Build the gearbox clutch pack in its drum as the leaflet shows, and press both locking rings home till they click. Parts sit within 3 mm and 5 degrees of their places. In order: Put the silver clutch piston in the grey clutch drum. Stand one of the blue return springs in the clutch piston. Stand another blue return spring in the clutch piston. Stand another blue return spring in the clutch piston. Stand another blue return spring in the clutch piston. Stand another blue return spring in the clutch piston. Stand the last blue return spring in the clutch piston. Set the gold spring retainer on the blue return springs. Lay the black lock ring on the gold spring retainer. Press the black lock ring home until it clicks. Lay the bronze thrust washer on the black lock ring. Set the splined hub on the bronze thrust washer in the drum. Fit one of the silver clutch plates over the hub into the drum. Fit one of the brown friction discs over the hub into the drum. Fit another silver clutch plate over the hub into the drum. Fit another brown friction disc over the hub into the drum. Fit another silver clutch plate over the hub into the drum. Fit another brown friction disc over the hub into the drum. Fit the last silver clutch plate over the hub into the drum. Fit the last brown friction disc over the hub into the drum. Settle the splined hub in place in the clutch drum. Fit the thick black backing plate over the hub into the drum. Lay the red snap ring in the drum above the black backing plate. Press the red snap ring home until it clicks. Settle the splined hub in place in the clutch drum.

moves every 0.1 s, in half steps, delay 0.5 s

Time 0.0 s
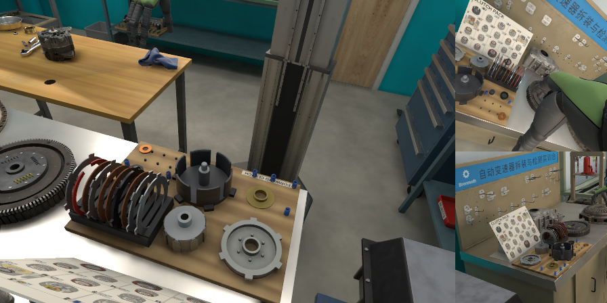C542 R460575435500600500452500412096t515488623i521606624m504606625r487607622e447462480

hold
B501500505
B505500517
B511500533
R500500494 B516501548
R501502489 B520501560
B522501568
B523501571
B522502570
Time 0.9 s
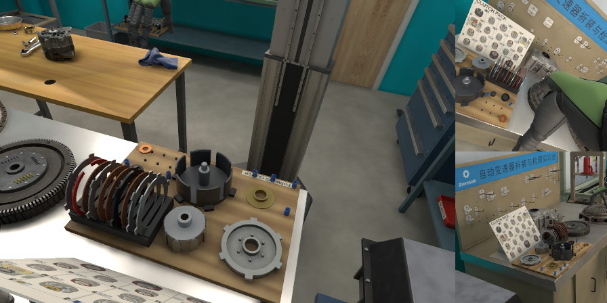C542 R461575432500600500455500411096t515488623i521606624m504606625r487607622e447462478

B521501564
B518501554
B513501541
B508501527
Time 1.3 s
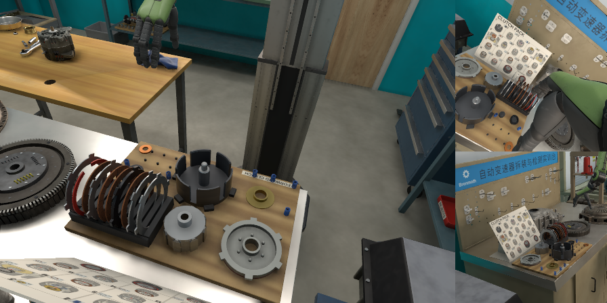C542 R473575401500600500474500403096t515488623i521606624m504606625r487607622e450462441

R498498506
hold
hold
hold
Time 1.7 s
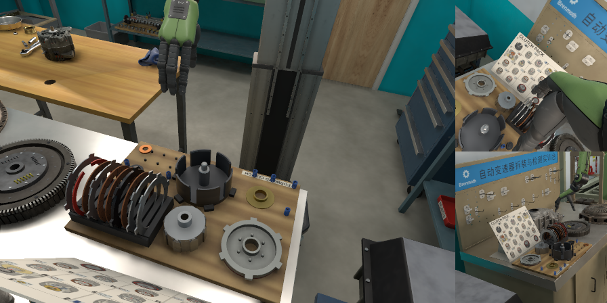C542 R486575381500600500489500401096t515488623i521606624m504606625r487607622e456462420

hold
hold
hold
hold
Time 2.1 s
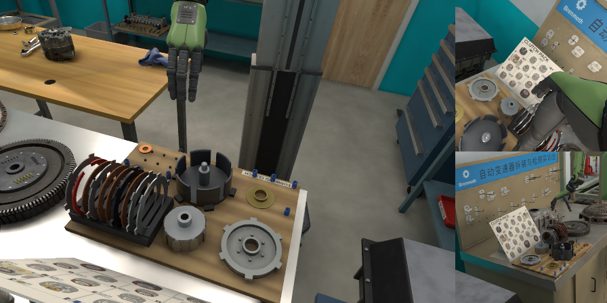C542 R489575378500600500492500400096t515488623i521606624m504606625r487607622e459462413

B500500500
E491501
E469503
E437506
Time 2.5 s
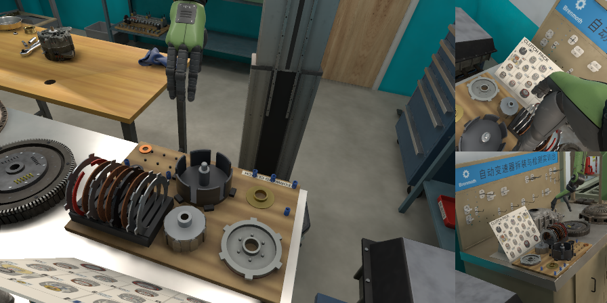C542 R489575377500600500492500400096t515488623i521606624m504606625r487607622e459462413

E403509
E375511
E358513
E354513
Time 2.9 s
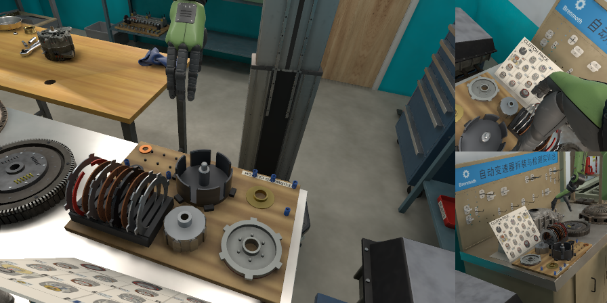C542 R489575378500600500492500400096t515488623i521606624m504606625r487607622e459462413

E363512
E384510
E415508
hold
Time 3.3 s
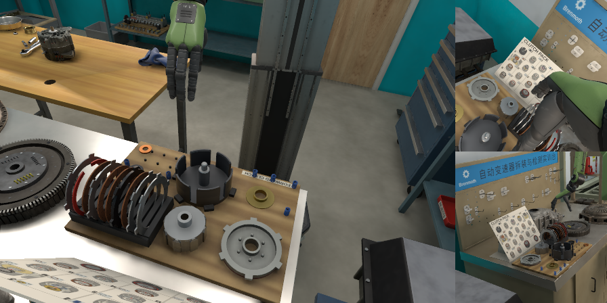C542 R489575378500600500492500400096t515488623i521606624m504606625r487607622e459462413

hold
hold
hold
hold
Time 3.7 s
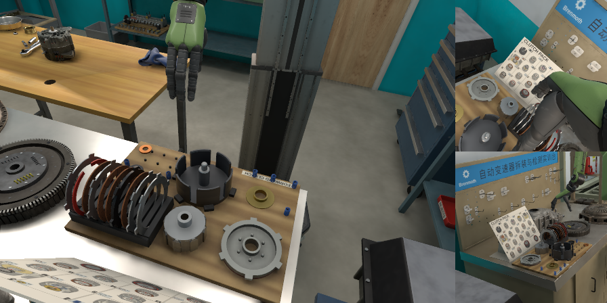C542 R489575378500600500492500400096t515488623i521606624m504606625r487607622e459462413

hold
hold
R500498500
R500494500e500494500
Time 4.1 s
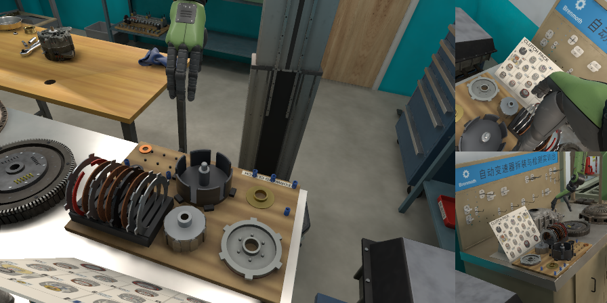C542 R489575378500600500492500400096t515488623i521606624m504606625r487607622e459462413

R500488500e501488498
R500490500e501490498
hold
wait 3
R500498500
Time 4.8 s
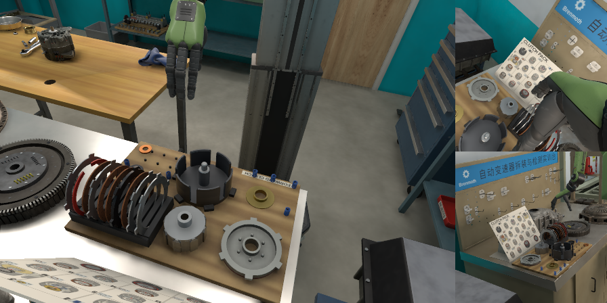C542 R489574378500600500492500400096t515488623i521606624m504606625r487607622e459461413

R497498501499500502500
R493496500497500501500
R489496498496500502500
R485496498496500502500
R482496499495500504500
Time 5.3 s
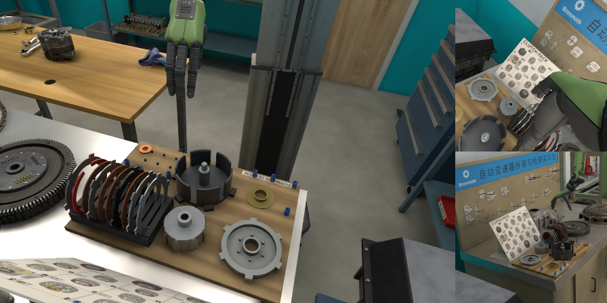C542 R489574378500600500492500400096t515488623i521606624m504606625r487607622e459460413

R480494498493500503500
R478494498493500503500
R474494501492500505500
R473494502491500507500
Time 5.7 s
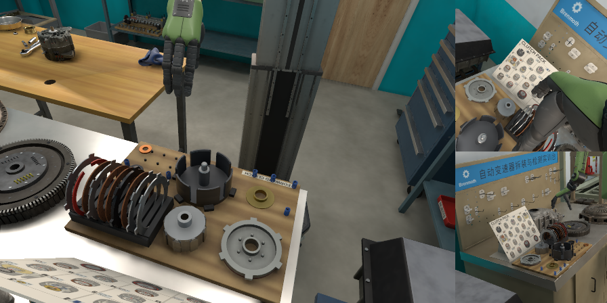C542 R487573377499600498492498400096t515488623i521606624m504606625r487607622e456461416

R471496501491500507500
R470496503491500507500
R469498505490500508500
R470498508492502509500
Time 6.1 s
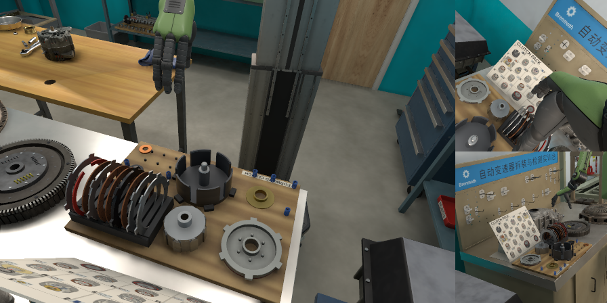C542 R481572377496600493492492401096t515488623i521606624m504606625r487607622e448465425

R470502508492502509500
R472504509492502509500
R471506510492502509500
R474508512494504510500
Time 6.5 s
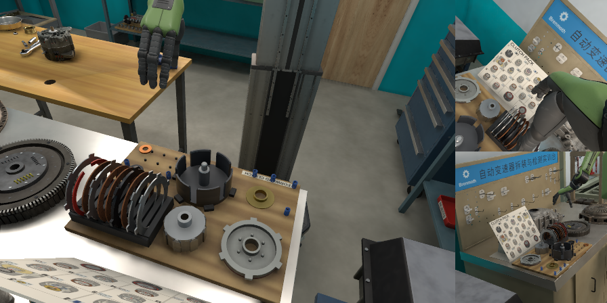C542 R475571377491599486493486401096t515488623i521606624m504606625r487607622e440472438

R477512514495504509500
R482514515495502509500
R485518514497504510500
R487520513498504508500
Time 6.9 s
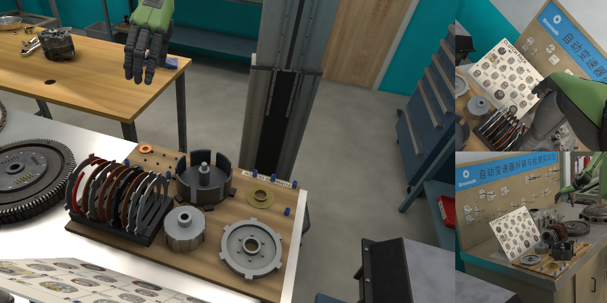C542 R469571379485597482493480402096t515488623i521606624m504606625r487607622e436480448

R492522514498504508500
R497526512500504507500
R502528513501506505500
R506532510502506504500
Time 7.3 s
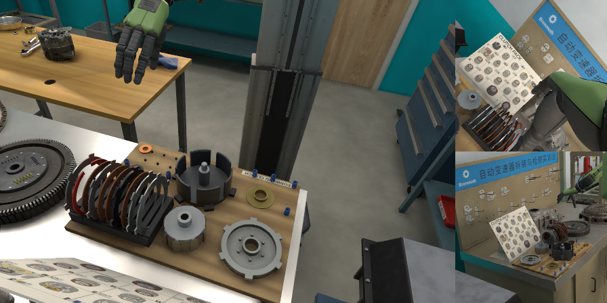C542 R464574381478595479492476403096t515488623i521606624m504606625r487607622e434496464

R511534509503506502500
R515536509504508500500
R521536508505508499500
R527538505507508497500
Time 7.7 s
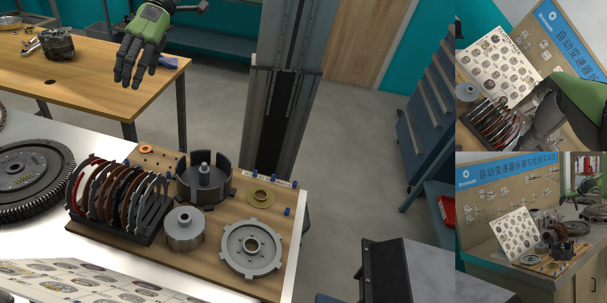C542 R462579384472594479490475404096t515488623i521606624m504606625r487607622e438515477

R534538502508506495500
R541538501507504492500
R548536498508502491500
R551534496508500491500
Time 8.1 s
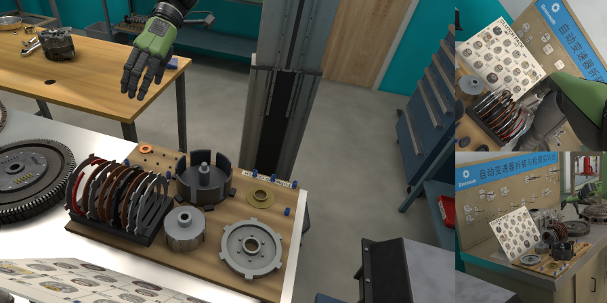C542 R465587387470594483485477404096t515488623i521606624m504606625r487607622e449536485

R557530494508498491500
R561526492508498491500
R564522490509496489500
R565518488506494490500
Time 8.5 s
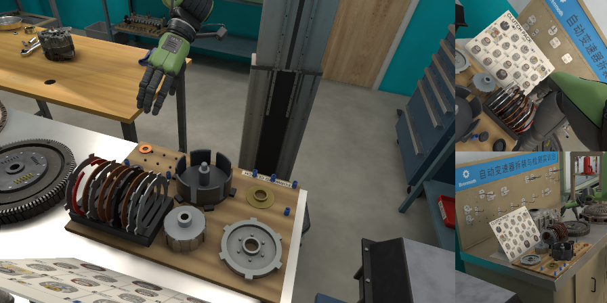C542 R472595388474596489480483403096t515488623i521606624m504606625r487607622e465554488

R565514485504494489500
R564512487504494489500
R564508487504492489500
R560504485503492490500
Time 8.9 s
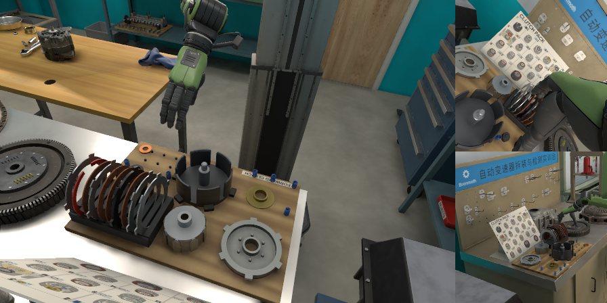C542 R485601386481598494481491402096t515488623i521606624m504606625r487607622e483567485

R556500484503492490500
R552500487502492492500
R546498490502492492500
R540498491501494494500
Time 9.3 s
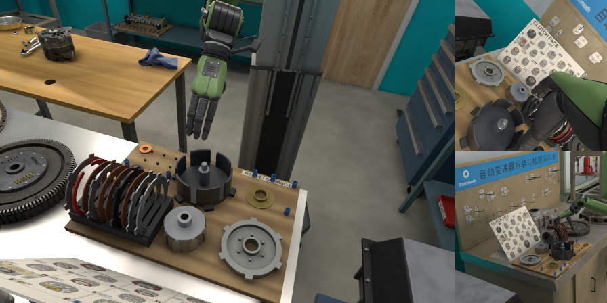C542 R498604384489599498485496401096t515488623i521606624m504606625r487607622e499574480

R536496491501494494500
R528496491500496496500
R520498493499496497500
R514500497499498497500
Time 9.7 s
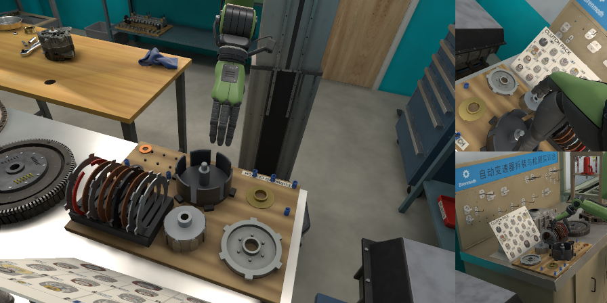C542 R510604381495600499491499400096t515488623i521606624m504606625r487607622e512577476

R507498500
hold
hold
hold
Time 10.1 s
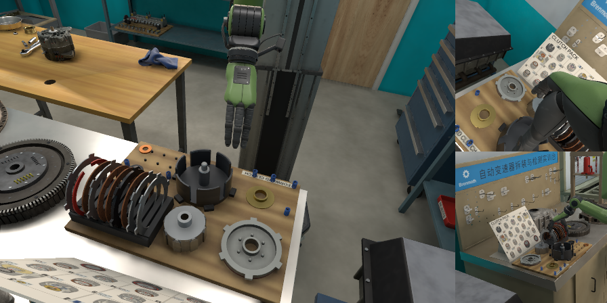C542 R517604379499600500495500400096t515488623i521606624m504606625r487607622e521577472

Rm500499500
Ri498500500m500488501r500494501
Ri496500500m500457488r500467498
Ri495500500m502442464r502438474
Rm502456455r502445453
Ri498500500m502480465r504470450
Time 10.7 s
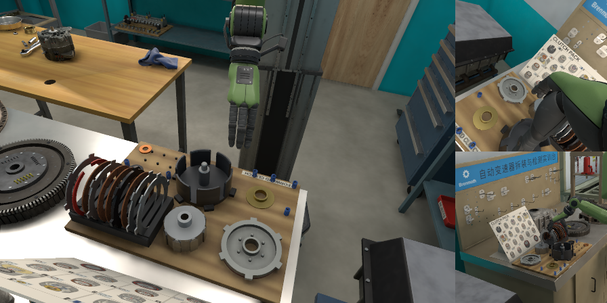C542 R518603379500600500495500400096t515488623i521606624m504606625r487607622e522577472

Rr501493473
Rm500498493
Rm500500496r500500495
R502508489499502497500t500507501i500493501
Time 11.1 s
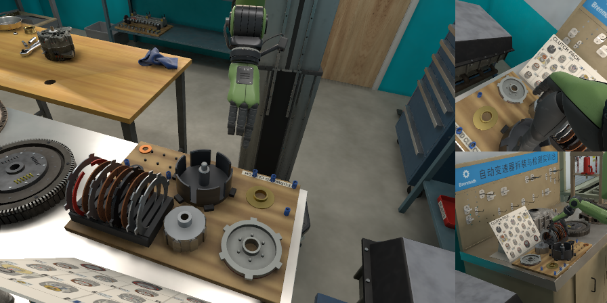C542 R518603379500600500495500400076t515488623i517605624m505553602r487556609e522577472

R505524468498510492500t500512501i500489501
R507540446497518486500t500513501i500488501
R507550430495522481500t500513500i500487500
R508556421493526480500t500513500i500487500
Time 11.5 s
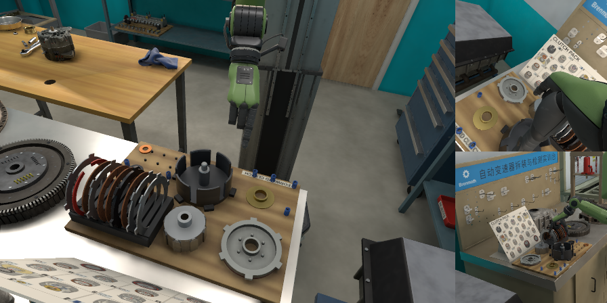C542 R518603379500600500495500400071t515488623i516605624m506543576r490540570e522577472

R509558419493526477500t500506500i500494500m500500499
R509558422493526477500t501523498i501478498m500500497r500500498
R509558422493526477500t500501500i500498500m501500500r500501500
R508560421493524477500t501519497i501482497m500500499r500500499
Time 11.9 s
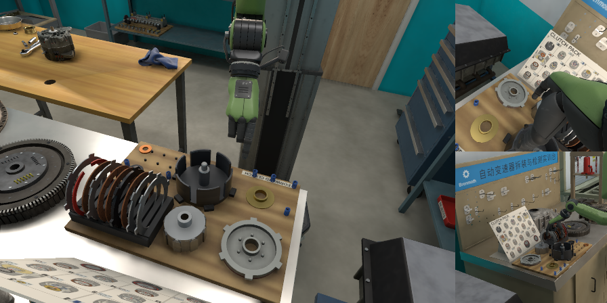C542 R520611368509600497484499401050t515502624i516591625m506544575r490540566e522578466

R506560420493524480500t499493501i499509501m500500501r500500501
R506556424493522480500
R507548434495520481500i499511501m500500501
R504534454497514486500
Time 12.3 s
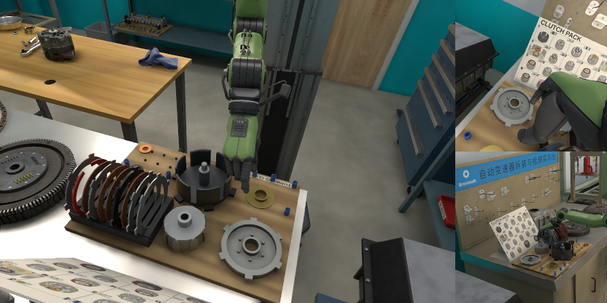C542 R522622353523597491467499405026t516518624i516574625m506544573r490540565e522577456

R499514478497508493500
R498504496
hold
hold
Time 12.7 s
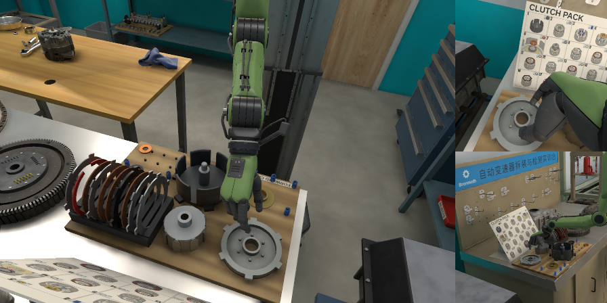C542 R525634336535592482452501412032t515515625i515580626m506544574r490540566e521575441

R497520501
R497538501
R497546501
R497542501497500501500
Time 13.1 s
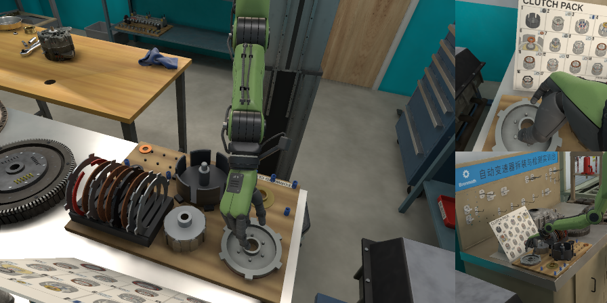C542 R525637332538590479448502415035t515513625i515581625m506544574r490540566e521572434

R497534501
R499526502500500500500
R500514500
hold
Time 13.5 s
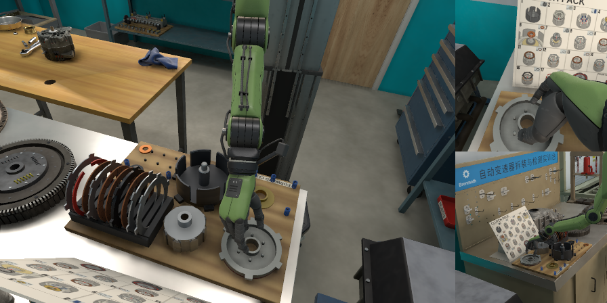C542 R525643332538590479448502415035t515513625i515581625m506544574r490540566e520572432

hold
Rt500500499
hold
Rt500506500i500495500
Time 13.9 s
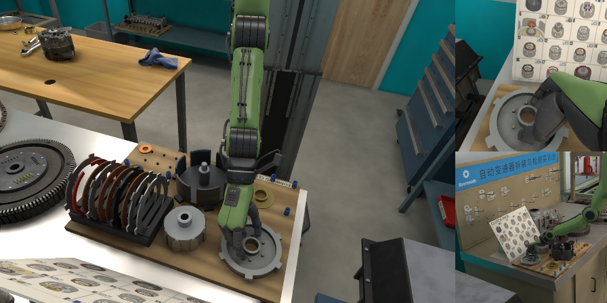C542 R525649332538590478447501415035t515513625i515581625m506544574r490540566e519570428

Rt500505500
Ri500495500
Rt500504500i500495500
Ri500495500
Rt500504500i500495500
Rt500499500i500495500
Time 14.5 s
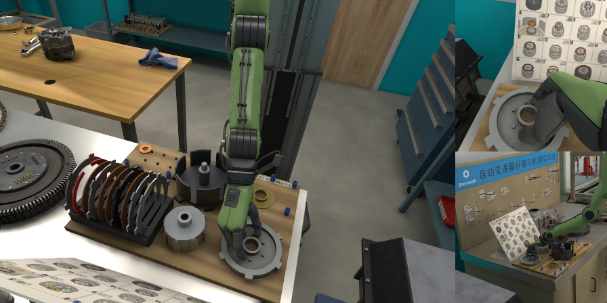C542 R525649332538590478447501415031t515515624i515579625m506544574r490540566e519570428

Ri500498500
Rt501514497i501487497m500500499r500500499
Rt502530492i503473491m500500497r500500497
Rt504540486i506464485
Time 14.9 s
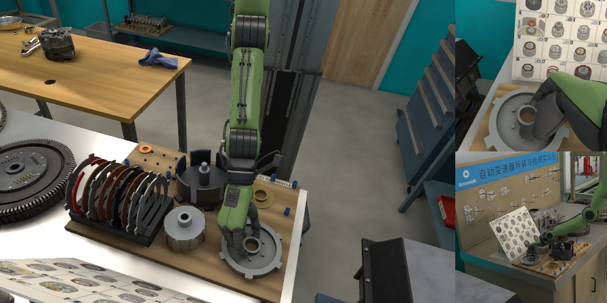C542 R525649332538590478447501415025t515519624i515574625m506544574r490540566e519570428

Rt503531490i505471489m500500497r500500497
Rt503522494i504479494m500500497r500500497
Rt502516496i503484496m500500497
Rt501520495i501480494m500500497r500500497
Rt501516497i501484496m500500497r500501497
Rm500500497
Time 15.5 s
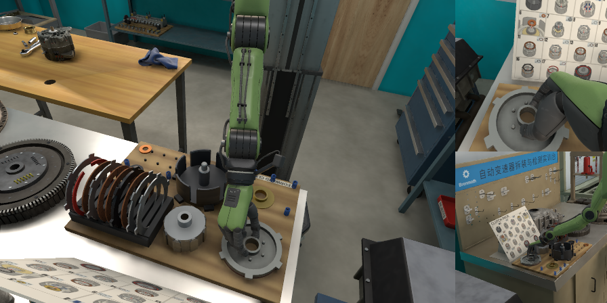C542 R525649332538590478447501415020t515521624i514570625m506544572r490540563e519570428

R500492500m500500497r500501497
R500476500t501517496m500500497r500501498
R500448500t501519495i502482495m500501498
R501418498t503523494i503478494r500501499
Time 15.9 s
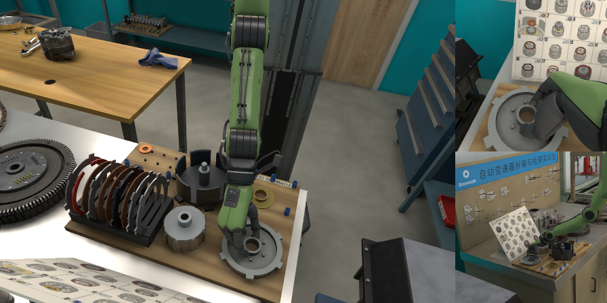C542 R525650332538590478447501415021t515521624i516571625m506544568r490540560e519570428

R495404509498502499500t503527492i503474492m500501499
R486404524499506497500t504530490i504471489
R472428546500510496500t505534488i505467487
R460458567500514496500t505537486i506464485
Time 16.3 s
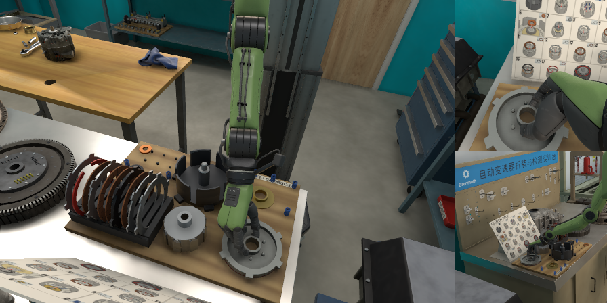C542 R525647332538590479447502415021t514521624i515571625m506544564r490542556e520571431

R451484582499516497500
R448494588499516497500
R449498586501516498500
R450498584500514500500
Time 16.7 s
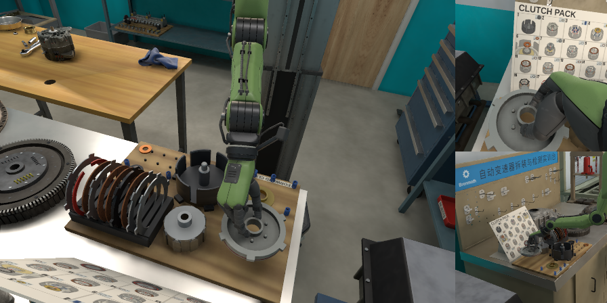C542 R523630335538590478446502416021t514522624i514571625m506545563r490543556e520574439

R450496584499510502500
R449496586500508504500
R452496581500506504500t508536486i503464484
R458498570501504503500
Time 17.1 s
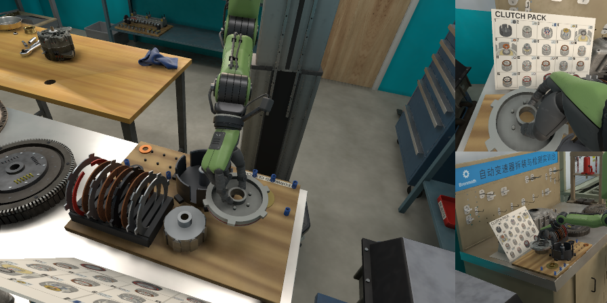C542 R513625351537589474437504423020t513523624i518571625m506545563r490543556e514577457

R471498548499504502500
R488498521
R498498503500500500500
hold
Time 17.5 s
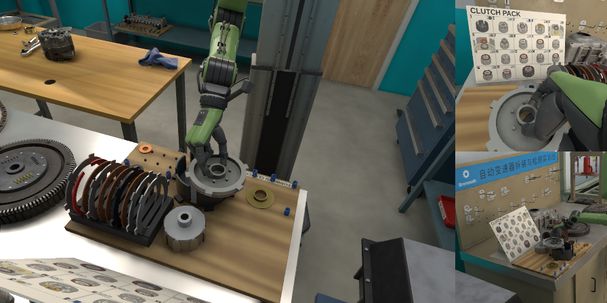C542 R502625369534589471430503428020t513523624i518571625m506545563r490543556e505576475

hold
R501514503497496501500
R500530504493494503500
R501532503495492504500t502536486
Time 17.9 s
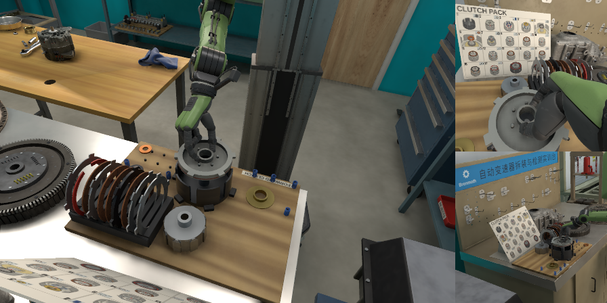C542 R495625380532590469428501430020t517522624i514570625m506545563r490543556e498572486

R502524501498490508500
R503520499496486511500
R503518499495484513500
R502524501498490508500
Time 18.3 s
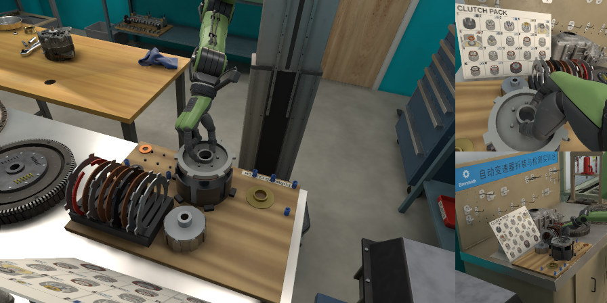C542 R495627379532590469429501430020t517522624i514570625m506545563r490543556e498572485

R502532501501496503500
R503540499
R504544498
R503542499
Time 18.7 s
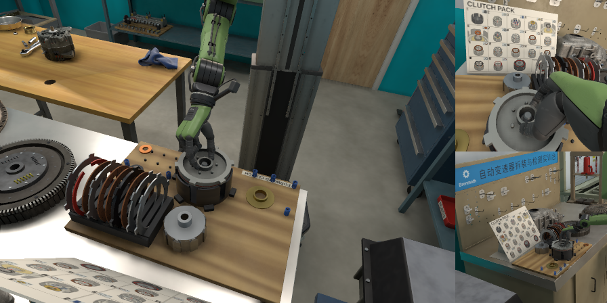C542 R495633380529590469435495424020t516522624i514571625m506545563r490543556e499573485

R503532499
R504516500
Rt501536487
hold
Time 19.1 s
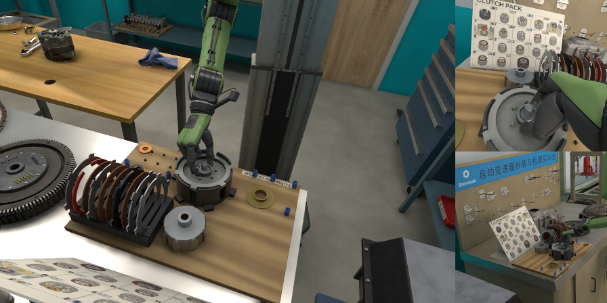C542 R495640380527591469439491421020t516523624i514571625m506545563r490543556e501574483

hold
R501506498t500518495i503480495
R498502499t501500500i500499500
R498478499500500500500t500498500i500501500
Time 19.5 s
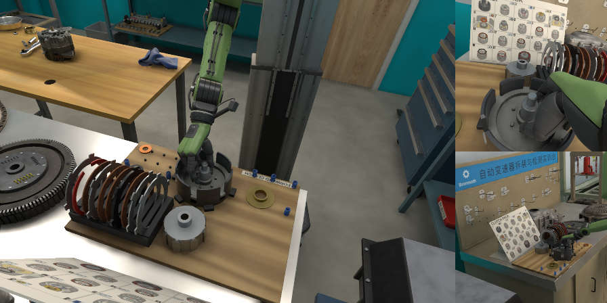C542 R495646380527591469439492421020t517524624i514572625m506545563r490543556e503575481

R498450499t500497500i500501500
R502436504502498504500t500497500i500503500
R511440513506494506500t500491500i501507500m500499505r500499504
R525462524509486512500t499492501i501505500m500498507r500499505
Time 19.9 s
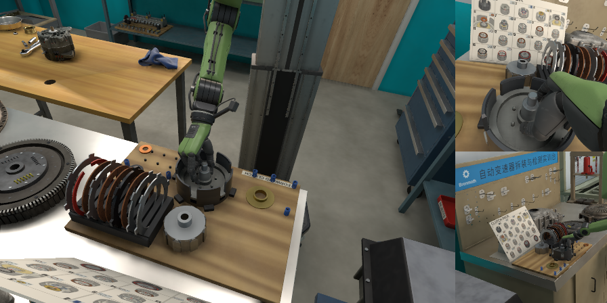C542 R495646380527591470439492421020t516524623i514573625m506545563r490543556e503575481

R539484533513476517500m500499508r500499505
R548494536515472518500m500500506r500499506
R551498540515472518500m500500504r500499505
R552500542516472516500i500496500m500500503r500499504
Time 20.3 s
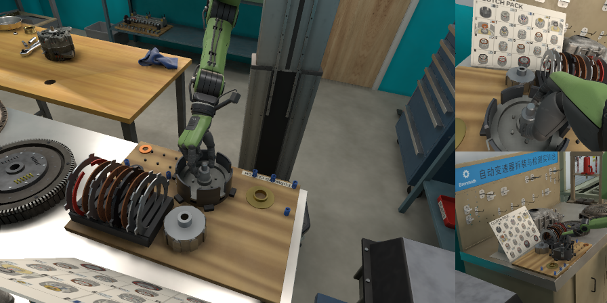C542 R496638380527592470439492421023t516521624i514575625m506545563r490543556e501574484

R551496540514470515500
R547496535513472513500
R539498528510478511500
R525500517506486506500
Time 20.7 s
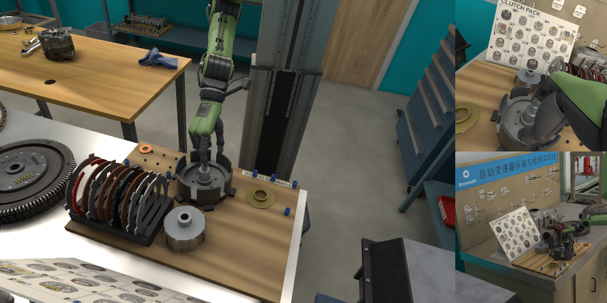C542 R503632387518597484455494411034t515513625i515582625m506543572r490541563e507573490

hold
hold
hold
B500500505
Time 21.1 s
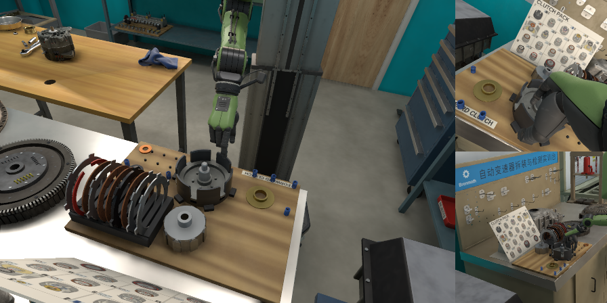C542 R512632395511599495472498404033t515513625i515580625m506543574r490540566e514572494

B500500519
B500500537
R501498498 B500500551
B500500553
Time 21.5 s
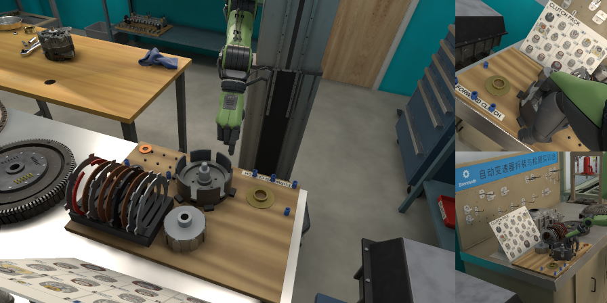C542 R515632397508600498478500402033t515513625i515580625m506543574r490540566e517572495

R501500498 B500500545
B500500527
hold
R497500503
